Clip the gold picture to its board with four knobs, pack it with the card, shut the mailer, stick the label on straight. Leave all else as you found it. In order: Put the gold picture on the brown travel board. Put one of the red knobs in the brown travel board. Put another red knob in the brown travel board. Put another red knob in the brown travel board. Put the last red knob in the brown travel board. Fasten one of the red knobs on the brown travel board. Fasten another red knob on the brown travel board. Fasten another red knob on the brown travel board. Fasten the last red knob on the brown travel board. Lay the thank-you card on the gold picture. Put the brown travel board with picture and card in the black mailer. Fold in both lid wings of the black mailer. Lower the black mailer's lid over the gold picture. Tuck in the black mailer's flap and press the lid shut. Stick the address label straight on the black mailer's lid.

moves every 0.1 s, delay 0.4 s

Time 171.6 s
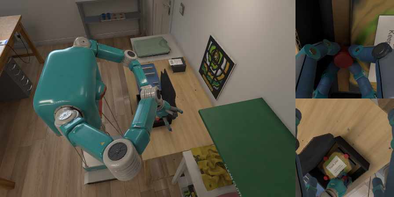C551 R520683367542590512409542497126t500427623i572500623m500572623r428500623e475626293 L489756426492600499553505585018t500515621i517500623m500484623r486500621e461689490

R502504512t500511500i489500500m500489500r511500500 L499497500500500500500t500501500i501500500m500499500r499500500
R503505513t500509499i490500499m500490499r510500499 L499496500t500502500i502500500m500498500r498500500
R502505512500501501500t500506500i490500500m500490500r510500500 L499494500t500503499i503500499m500497499r498500499
R502504512t500505500i489500500m500489500r511500500 L499490500t500506500i508500499m500493499r494500500
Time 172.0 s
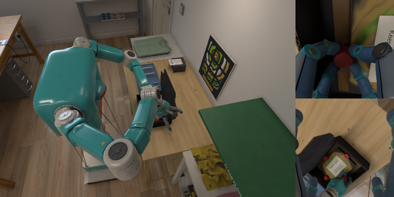C551 R520683367541590512409542497124t500432624i569500624m500569624r431500624e475626293 L489756426491600498553507585018t500516621i517500624m500484623r486500622e461689490

R502504513t500505500i488500500m500488500r512500500 L499485500t500516501i517500499m500484499r484500501
R502504513500500500500t500506500i489500500m500489500r511500500 L500481500t500523502i527500498m500478500r477500501
R502504513500500501500t500507500i496500500m500496500r504500500 L502477501t500517501i527500497m500482500
R502504513t500508500i496500500m500496500r504500500 L503472502i519500498r488500500
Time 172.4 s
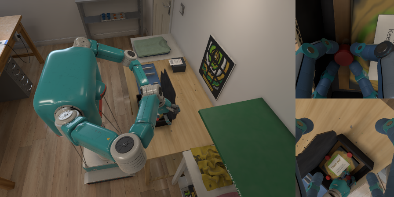C551 R521686373540591511408540498099t500443623i555500623m500555623r445500623e479627299 L489754426491600498553506584025t500519622i520500624m500481624r482500622e461689490

R502504513t500505500i499500500m500499500r501500500 L505468507500502498500i503500500
R502504513499500500500t500504500i486500498m500486498r514500498 L508467517500505493500i495500502
R502504513499501501500t500501500i498500500m500498500r502500500 L511469527500508489500
R502504513t500508499i491500499m500491499r509500499 L512470533500510488500i495500501
